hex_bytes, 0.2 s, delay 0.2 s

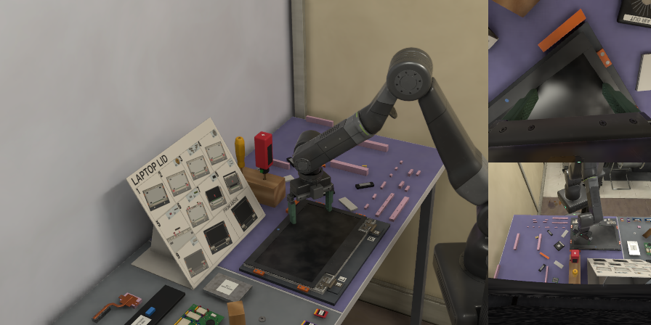R 119 1109 1527, 0 100 1, 90 0 43, 110. Base. Camera 1142, -4 52 86, 100 7 0

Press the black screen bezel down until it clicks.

8058007B9800800800000800800800
